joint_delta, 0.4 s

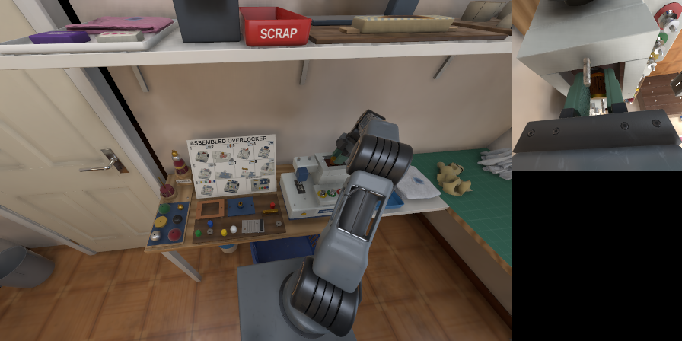R joints 37 42 67 15 82 51, 515 -279 234, 1 32 -95, -100 3 0, 23. Torso joints 521. Base. Camera 19 155 749, 68 -10 -73, -14 -99 0

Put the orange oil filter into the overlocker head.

R501507502500491496496 B500500500
